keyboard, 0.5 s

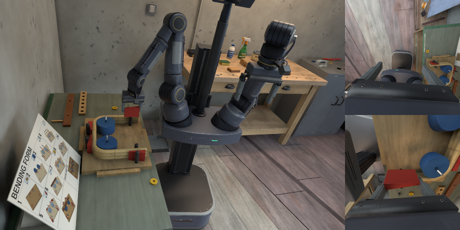R -116 689 1075, -8 97 24, -94 1 -34, 79. L 346 342 713, 0 100 0, -100 0 -9, 110. Base. Camera 1601, 9 54 84, 99 -16 0

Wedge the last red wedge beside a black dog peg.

R> a1 f13 w87 q1 x10
